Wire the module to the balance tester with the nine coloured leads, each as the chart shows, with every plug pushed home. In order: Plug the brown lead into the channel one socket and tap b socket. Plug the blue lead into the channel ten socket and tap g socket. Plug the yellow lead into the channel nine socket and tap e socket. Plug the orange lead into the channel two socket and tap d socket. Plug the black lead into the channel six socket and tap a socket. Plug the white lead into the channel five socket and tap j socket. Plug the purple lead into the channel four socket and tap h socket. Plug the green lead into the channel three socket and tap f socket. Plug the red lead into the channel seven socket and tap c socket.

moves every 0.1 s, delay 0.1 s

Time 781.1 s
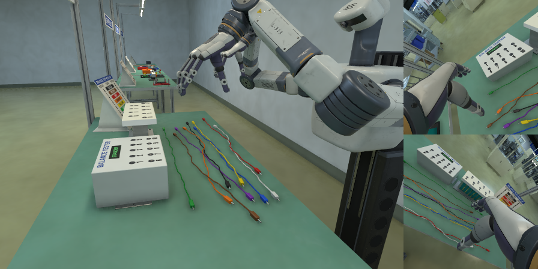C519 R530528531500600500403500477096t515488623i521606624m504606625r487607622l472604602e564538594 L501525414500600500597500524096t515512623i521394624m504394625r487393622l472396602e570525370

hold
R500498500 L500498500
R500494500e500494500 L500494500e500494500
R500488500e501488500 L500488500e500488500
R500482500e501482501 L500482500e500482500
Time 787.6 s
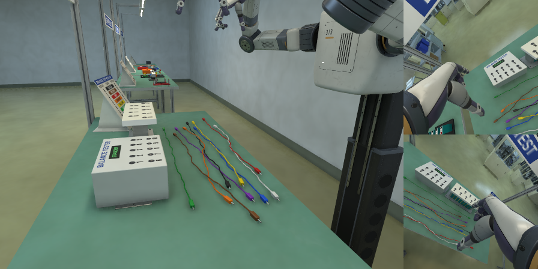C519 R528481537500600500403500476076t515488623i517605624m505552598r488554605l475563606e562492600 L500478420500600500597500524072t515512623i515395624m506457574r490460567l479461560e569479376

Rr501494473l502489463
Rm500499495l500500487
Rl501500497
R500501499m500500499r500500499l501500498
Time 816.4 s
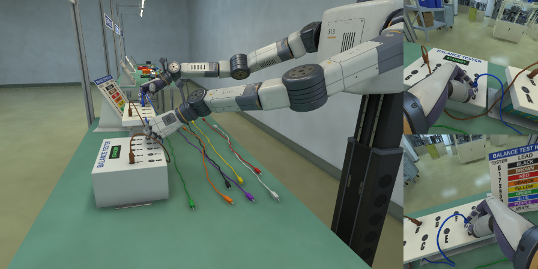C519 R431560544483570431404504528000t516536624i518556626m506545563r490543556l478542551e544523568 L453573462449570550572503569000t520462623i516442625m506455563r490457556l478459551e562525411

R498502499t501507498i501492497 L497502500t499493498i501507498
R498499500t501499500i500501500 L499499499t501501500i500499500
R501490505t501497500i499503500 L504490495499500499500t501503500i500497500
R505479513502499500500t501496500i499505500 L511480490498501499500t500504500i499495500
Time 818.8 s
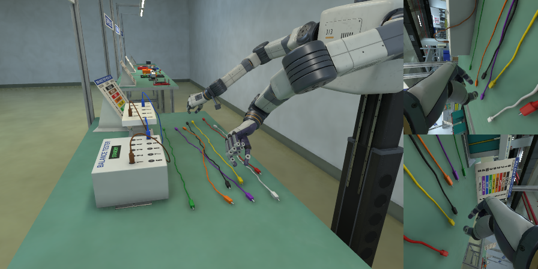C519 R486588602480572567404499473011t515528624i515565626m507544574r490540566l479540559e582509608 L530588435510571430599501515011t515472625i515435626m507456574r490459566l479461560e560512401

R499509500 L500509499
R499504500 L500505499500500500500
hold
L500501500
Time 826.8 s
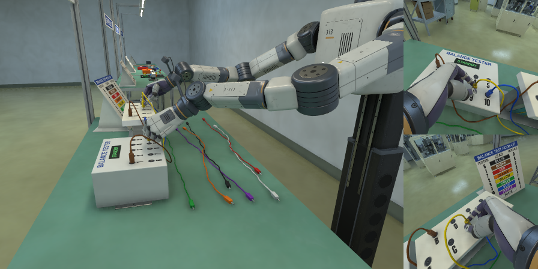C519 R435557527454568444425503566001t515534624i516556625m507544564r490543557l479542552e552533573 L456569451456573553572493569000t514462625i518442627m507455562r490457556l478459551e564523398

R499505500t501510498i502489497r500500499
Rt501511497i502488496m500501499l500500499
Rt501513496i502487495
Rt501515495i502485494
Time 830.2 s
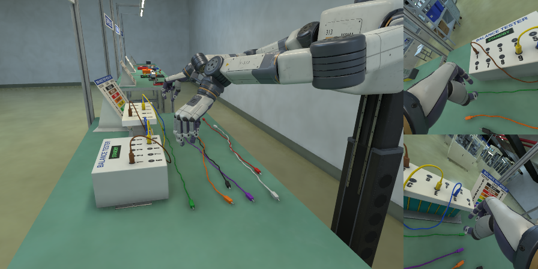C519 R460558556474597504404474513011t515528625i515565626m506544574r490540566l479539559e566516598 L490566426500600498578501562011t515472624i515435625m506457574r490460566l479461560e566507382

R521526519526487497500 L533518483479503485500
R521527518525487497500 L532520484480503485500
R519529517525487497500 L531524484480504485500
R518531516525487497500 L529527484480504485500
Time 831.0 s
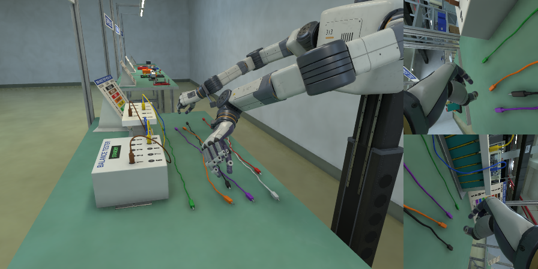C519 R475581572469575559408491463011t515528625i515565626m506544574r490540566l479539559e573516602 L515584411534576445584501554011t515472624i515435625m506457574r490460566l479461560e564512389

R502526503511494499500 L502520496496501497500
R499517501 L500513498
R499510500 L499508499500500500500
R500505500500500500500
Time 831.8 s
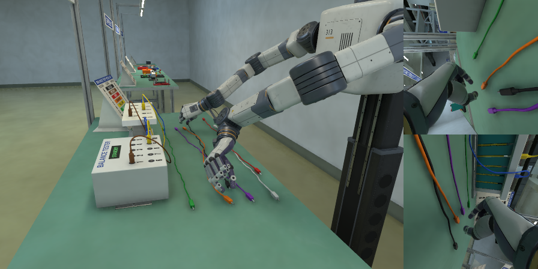C519 R476593574464564568411500454011t515528625i515565626m506544574r490540566l479539559e571521599 L516593409538569439585500552011t515472624i515435625m506457574r490460566l479461560e563517394

R502507499499499499500 L500507500
R503515499498498499500 L500515501501501501500
R502518499498498499500 L500518502
R500516500 L500515501
R500512500 L500512500
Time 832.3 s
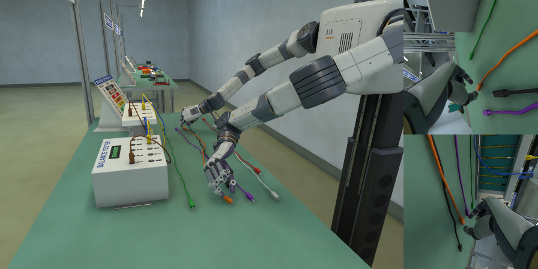C519 R477598574464566566412500452011t515528625i515565626m506544574r490540566l479539559e572523598 L516598409537570439586500552011t515472624i515435625m506457574r490460566l479461560e564520396

R501509499t500505500i501494500 L500509500t500496500i500503500
R500504500501500501500
R500502500502500501500t500505500i500494500 L500502500499500499500t500496500i501504500
Rt500505500i500494500 Lt500496500i501504500
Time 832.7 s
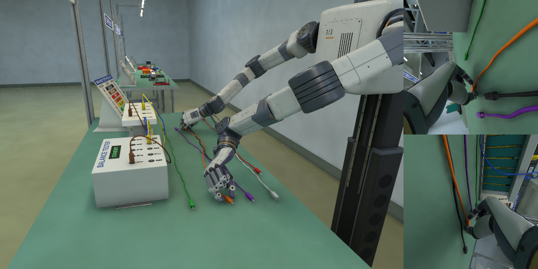C519 R477601574463566566412500452006t515532625i516561626m506544575r490540566l479539559e571525597 L516601409537570439586500552008t515469624i515436625m506457574r490460566l479461560e564522397

Rt500505500i500494500 Lt500496500
Rt500501500i500498500 L500500500i500504500
R500499500t501506498i501493497m500500499r500500499 Lt500496500i500504500
R500497500t501512495i502487494m500500497r500500497l500500498 L500497500t499496500i500505500
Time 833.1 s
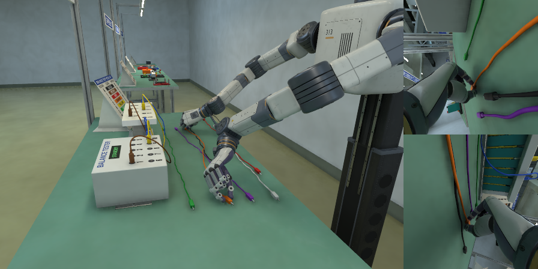C519 R477601574463565567412500452002t515534625i516558627m506544575r490540566l479539559e571525597 L516601409537569438586500552002t515465624i516439625m506457574r490460566l479461560e564522398

R500492500t502517494i503484493l501500497 L500492500t500496499i500504499l500500499
R500484500m500500497r500500497 L500483500t501492497i501508497m500500497r500500497l500500498
R500478500m500500497r500500497l501501497 L500478500t501494497i501506497l500500497e497485493
R500483500m500500497r500500497 L500483500t501491498i501508498m500500497r500500497
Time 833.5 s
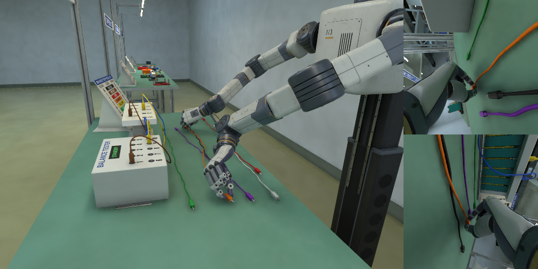C519 R477598574463565567412500452000t515535624i516556625m506544572r490540563l479539557e572524598 L516598409537569438586500552000t515464624i516441626m506457574r490460565l479461559e564520396

R500493500m500500497r500500497l500500498 Lm500500497r500500497l501500497
Rm500500497r500500497l500500498 Lm500500497r500500497
hold
R500500500m500500497r500501497l500501498 Lm500500497r500500497l500500498
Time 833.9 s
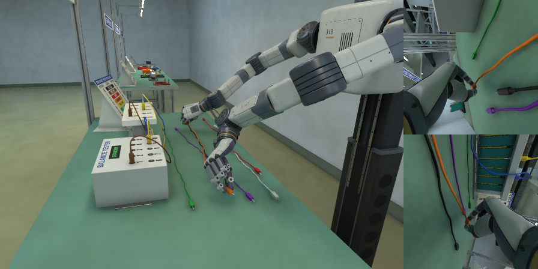C519 R477594574463565567412500452000t515535624i516556625m506544568r491540560l479539554e572521599 L516594409537569438586500551000t515463625i516441626m507456570r490460561l479461556e563517395

hold
hold
Ri502486495m500500497r499501499l500501499e499500501 Lm500500497r499499499l500499499e499501499
L500499500
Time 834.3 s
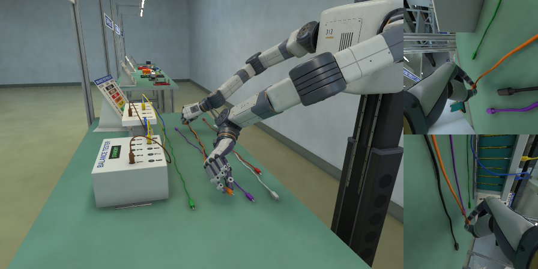C519 R477594574463565567412500452001t515535624i516556625m506544565r491541557l479540552e572521599 L516594409537569438586500552000t515463625i516441626m507456567r491460559l479461554e563517395

R499499500e501504503 Le499503497
Ri503485494m500501499r500502499l500501499e502506504 Lm500499499r500498499l500499499e499505496
Re502508505 Le499507495
Re502508505 Le499507495
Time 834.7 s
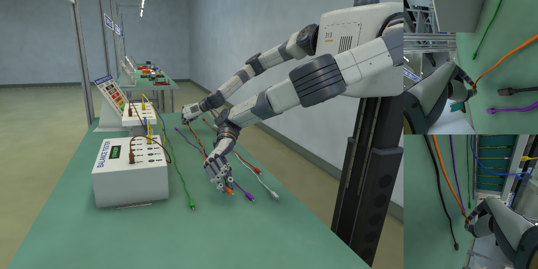C519 R477594574463565567412500452000t515535624i516557625m506545563r490542557l478541551e572523600 L516594409537569438586500552000t515463625i516441626m507456565r490459558l478460553e563518394

Re502509505 Le499508495
Re502510505 Le499509494
Re502511505 Le499509494
Re503512505 Le499509495
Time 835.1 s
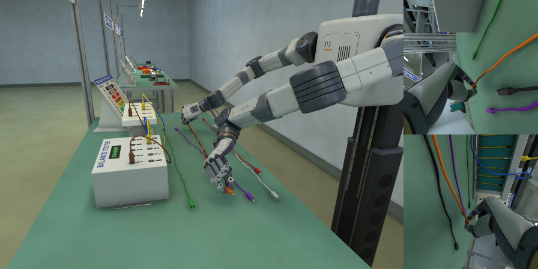C519 R477594574463565567412500452001t515535624i517557625m506545563r490543556l478542551e573526602 L516594409537569438586500552000t515463625i516441626m507455564r490458557l478459552e563522391

Re503511505 Le499509495
Re502512504 Le499509495
Re503513504 Le499510495
Rt503516494e503513504 Le500510496
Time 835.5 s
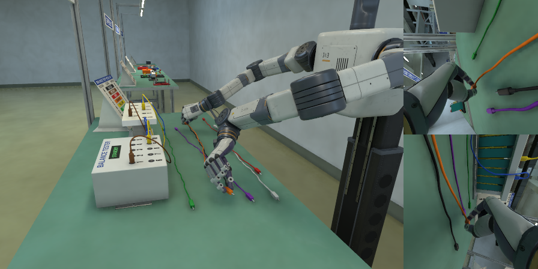C519 R477594574463565567412500452001t515535624i517557625m506545563r490543556l478542551e574531604 L516594409537569438586500551000t515463625i516441626m507455564r490458557l478459552e562525389

Re502512503 Le500509497
R500500500e502510503 L500500500e500508498
Re502510502 L500501500e500507498
R500501500e501508502 Le500505499
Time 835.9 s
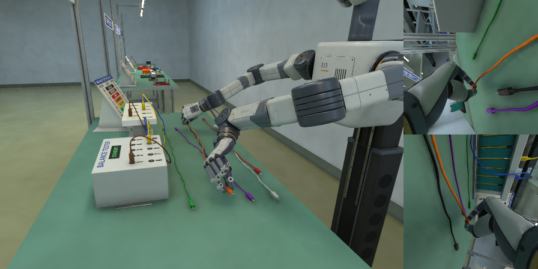C519 R477594574463564567412500452001t515536624i517557625m506545563r490543556l478542551e575536605 L516594409537569438586500552000t515463625i516441626m507455564r490458557l478459552e562529387

Re500505501
L500501500499500500500
hold
hold
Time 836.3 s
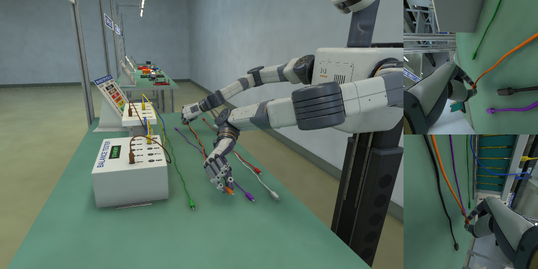C519 R477594574463565567412500452001t515536624i517557625m506545563r490543556l478542551e575538606 L516594409537569438586500551000t515463625i516441626m507455564r490458557l478459552e562531387

hold
R499488499495502500500 L499487499503497505500e501485495
R498473498490505499500 L497473500507494510500e502470491
R495455494483508498500e501492502 L493458501511491516500i501509497e505455490
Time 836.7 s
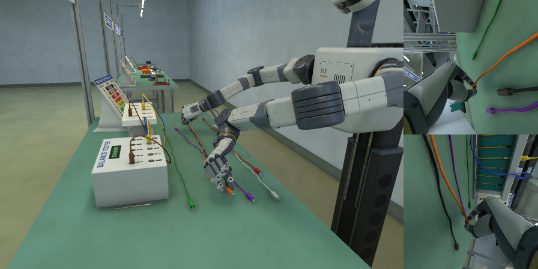C519 R477593574464566566412499453001t515536624i517557625m506545563r490543556l478542551e576538606 L516593409536570439585501553000t515463625i516441626m507455564r490458557l478459552e562529387

R492447488477510498500e495490499 L489453504513489520500i501508497e507452491
R487446482473511497500 L483453506514487522500i501509497e508463492
R482446478473512497500 L478456508515486523500i501508497e506476495
R479450474473512497500t504516495 L472461509515486522500e504486497
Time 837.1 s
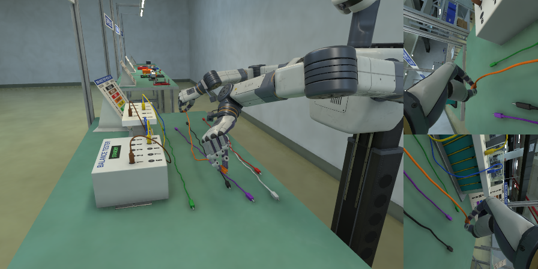C519 R474573569473584548406489466001t515536624i517557625m506546563r490543556l478542551e574534606 L511575412523587457574513565000t515464625i516441626m507455564r490458557l478459552e565512383

R477452472473513497500 L469463509515487522500e502490500
R475455470472513497500 L466467510515487523500
R473459468473512498500 L464470510514487523500
R470462467473512498500 L461473511515487523500t502490496i502510497m500500499r500499499
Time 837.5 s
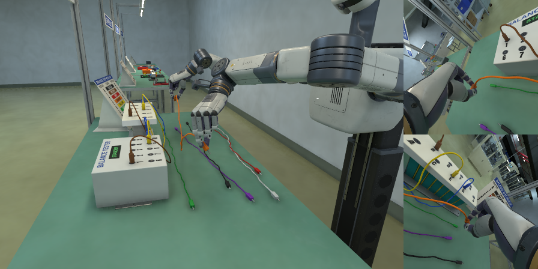C519 R465554556484597516402485489001t517535624i517557625m506546563r490543556l478542551e562535598 L498560416499598479555518581000t515464625i516441625m507455564r490458557l478459552e566507383

R467466466473513498500 L460476510515487523500t502488496i502512496l500499499
R464471466473513498500 L459480508515487523500t502486495i502513495e494503512
R462475465473512498500 L457483508514487523500t502485495i502515495m500500499e493503516
R460480466473512498500 L456485508514487523500t502484494i503516494e491505520
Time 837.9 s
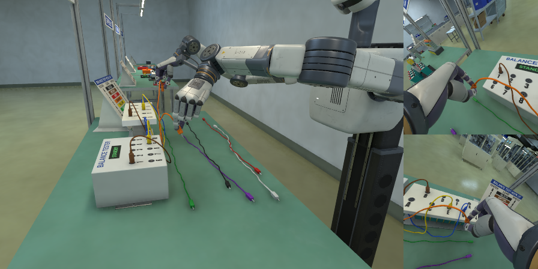C519 R452540541487597480401489512001t517535624i517557625m506546563r490543556l478542551e547535584 L481550421470595497533514593000t515463624i516441625m507455564r490457557l478458551e563508388

R457483465472513498500 L455488508514487524500r500500499
R455489465473512498500 L454492507515487524500
R456496466476511499500 L454498506514488523500
R463512471484508499500 L460512506511490518500
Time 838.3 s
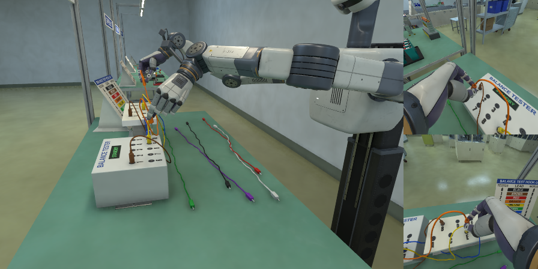C519 R435532525484583446405501530001t517535624i517557625m506546563r490543556l478542551e536532566 L461544424441580506512501599000t515463624i517441626m507455563r490457556l478458551e559511397

R473527479492505500500 L470527505507494511500
R485537491 L484537503503497506500e496520515
R495539498e503519503 L494539501
R500534501t501516494e505517508 L500534501t502487495i501514495
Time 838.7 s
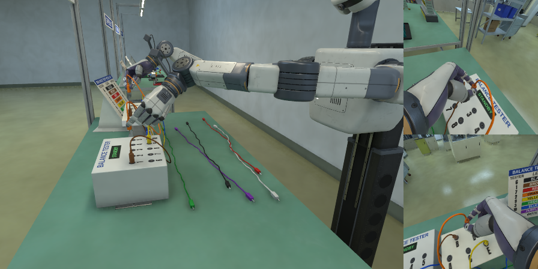C519 R424540515481574435407508536001t517535624i517557625m506546563r490543556l478542551e532534554 L448552426427568508502491600000t515463624i517441626m507455563r490457556l478458551e556520407

R501526501 L501528501t502491497i501509497
R501520501 L501520500t502493498i501507498
R500514501 L500514499t500492498m500500501r500500501
R499507500 L500507499t500492498i501508498l501501501
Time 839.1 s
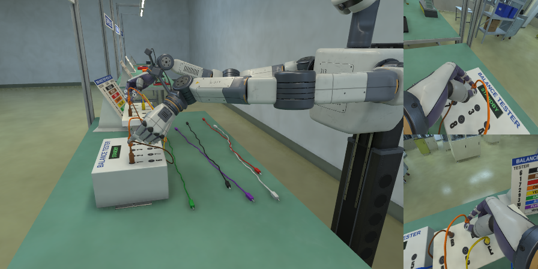C519 R424552516481574436407507536001t516536624i517557625m506546563r490543556l478542551e533540557 L448564426426567507502492600000t516464624i516441626m507455563r490457556l478458551e556525408

R500504500 L500505500
hold
hold
hold
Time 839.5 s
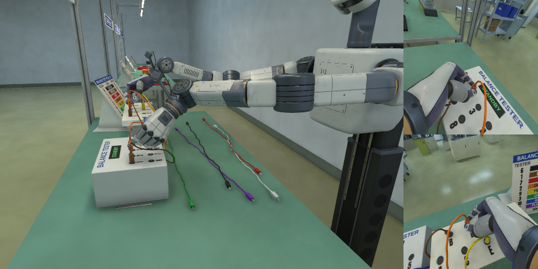C519 R424554516480574436407507536001t516536624i517557625m506546563r490543556l478542551e534541557 L448566426426567507502492600001t514464625i516442626m507455564r490457557l479459552e556526408

hold
R500502500503500502500 L500502499499500497500
R501503501506500504500 L501503499498500495500e500505506
R501504501505500504500 L501504500
R501504501 L500504500
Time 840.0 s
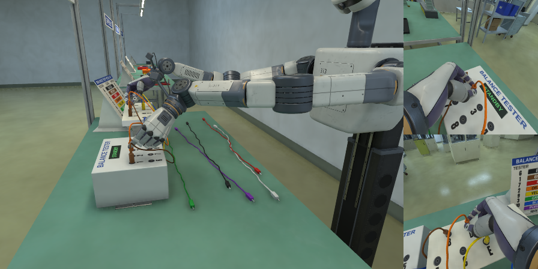C519 R424555516478577440407502537001t516536624i517557625m506546563r490543556l478542551e534541558 L448567426429570506502493600001t514464625i516442626m507455564r490457557l479459552e556527409

R500506499t501515495i502484494 L500505499
R499505499 L499505499
R499506499 L500507499
R500507500 L500508500t501489497i501510497
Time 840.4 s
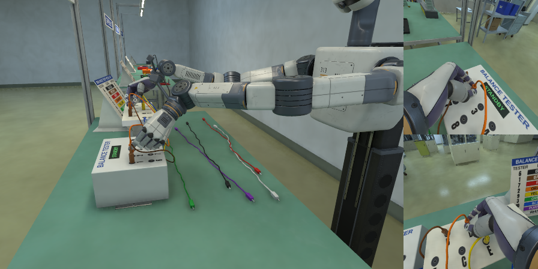C519 R424556516477577440407501537001t516536624i517557626m506546563r490543556l478542551e535542559 L448568426429570506502494600001t515464625i516442626m507455564r490457557l479459552e556528410

Lt501488496i501511496l500499499
R499506500 Lt501486495i501513495m500500499r499500499
Lt501485495i502514495
Lt502483494i503516494
